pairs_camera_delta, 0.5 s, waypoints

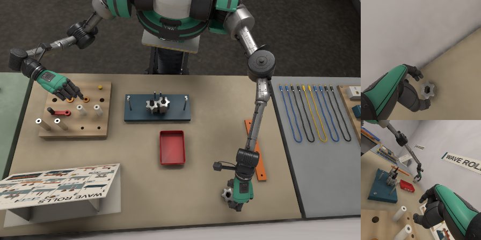R -405 -94 826, 37 57 73, 81 18 -55, 19, tips 15 23 124, 15 71 126, 6 43 74, -10 40 66, -22 39 60. L 203 300 844, -9 39 92, -8 -92 39, 60, tips 14 -9 124, 23 -84 125, 6 -84 125, -10 -40 66, -21 -39 60. Base. Camera 924, 9 -40 -91

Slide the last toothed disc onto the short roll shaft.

R: position x=+0 y=+0 z=+0 grip=-1 thumb thumb_x=-1 thumb_y=-1 thumb_z=+0 index index_x=-1 index_y=+0 index_z=+0 middle middle_x=+0 middle_y=+0 middle_z=+0 ring ring_x=+0 ring_y=+0 ring_z=-1 little little_x=+1 little_y=+0 little_z=+0 | L: position x=-4 y=+15 z=+30 rotation rx=+0.0 ry=+0.1 rz=+0.1 grip=+1 thumb thumb_x=+0 thumb_y=+0 thumb_z=+0 index index_x=+0 index_y=+0 index_z=+0 middle middle_x=+0 middle_y=+0 middle_z=+0 ring ring_x=+0 ring_y=+0 ring_z=+0 little little_x=+0 little_y=+0 little_z=+0 | base forward=+0 left=+0 turn_left=+0.0
